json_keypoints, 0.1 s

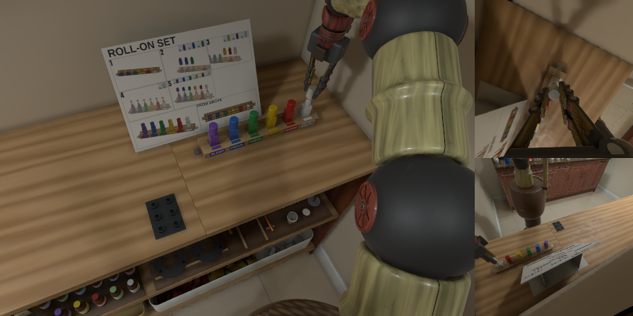R 781 159 141, -1 1 -100, -34 -94 0, 23. Base. Camera 11 172 796, 55 14 -82, 33 -94 6
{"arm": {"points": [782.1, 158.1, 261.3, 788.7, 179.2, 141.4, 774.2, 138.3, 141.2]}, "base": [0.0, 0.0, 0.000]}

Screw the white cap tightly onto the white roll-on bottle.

{"arm": {"points": [782.5, 158.6, 255.5, 787.5, 175.0, 135.5, 776.2, 143.5, 135.4]}, "base": [0.1, 0.0, 0.000]}
